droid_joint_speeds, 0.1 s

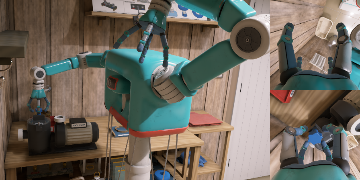R joints 30 81 -42 93 84 -78 -70, 400 -521 209, -1 1 -100, 6 100 1, 53, tips 0 -33 123, 34 0 123, 0 33 123, -33 0 123. L joints 47 124 25 131 -38 105 -62, 176 329 633, 40 14 -91, -43 -84 -32, 126, tips 0 73 123, 73 0 123, 0 -73 123, -73 0 123. Torso joints 657. Base. Camera 485 1003 709, -39 -89 -23, -92 39 6

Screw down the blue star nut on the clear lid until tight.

[0.01, 0.03, -0.04, 0.02, 0.03, 0.03, -2.25, 0.58, 0.000, 0.000, 0.000, 0.000, 0.000, 0.000, 0.000, 0.000, 0.000, 0.000, 0.000, 0.000, 0.00, -0.01, 0.00, 0.00, 0.00, 0.00, 0.00, 0.00, 0.000, 0.000, 0.000, 0.000, 0.000, 0.000, 0.000, 0.000, 0.000, 0.000, 0.000, 0.000, 0.000, 0.000, 0.000, 0.00]
